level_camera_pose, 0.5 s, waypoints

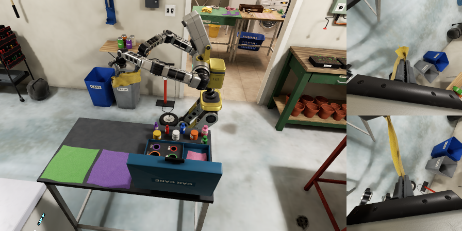R -258 808 1471, -35 92 18, -49 -34 80, 2. L -390 809 1391, -35 92 18, -48 -34 80, 3. Base. Camera 1040, 2 65 76, 100 -4 0
R435702618465592518451466580002 L403702598465592518452466580003 B500500500

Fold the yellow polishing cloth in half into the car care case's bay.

R435702618465592518452466581004 L402702598465592518452466581000 B358500501
